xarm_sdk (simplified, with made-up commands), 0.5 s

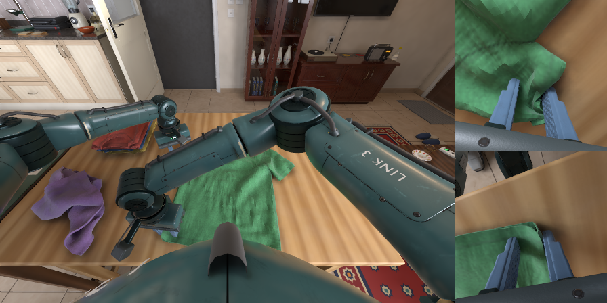R 276 159 814, 1 -1 -100, 10 99 -1, 28. L 560 188 814, 1 -1 -100, -44 90 -2, 29. Base. Head 0 45. Camera 110 -1 1282, 71 0 -71, 0 -100 0
right.set_servo_cartesian([276.5, 159.3, 814.1, -179.7, 0.4, 174.0])
right.set_gripper_position(220)
left.set_servo_cartesian([559.5, 187.6, 813.8, -179.1, 0.1, -154.1])
left.set_gripper_position(223)
base.move(0.0, 0.0, 0.0)
head.move(0.0, 45.1)

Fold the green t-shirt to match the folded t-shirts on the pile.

right.set_servo_cartesian([276.8, 160.5, 811.7, -179.8, 0.5, 174.0])
right.set_gripper_position(71)
left.set_servo_cartesian([557.9, 190.5, 809.9, -179.8, 0.3, -154.0])
left.set_gripper_position(70)
